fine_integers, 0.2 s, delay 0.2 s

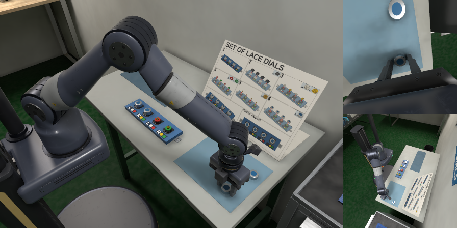R 370 -449 20, 1 1 -100, 1 -100 -1, 42. Base. Camera -6 -703 710, 45 61 -65, 77 -63 -6
37015,-44854,1994,-31302,-212,-180,4187,0,0,0

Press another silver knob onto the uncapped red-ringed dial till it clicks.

37026,-44842,1860,-31313,-212,-187,2887,17,17,-1
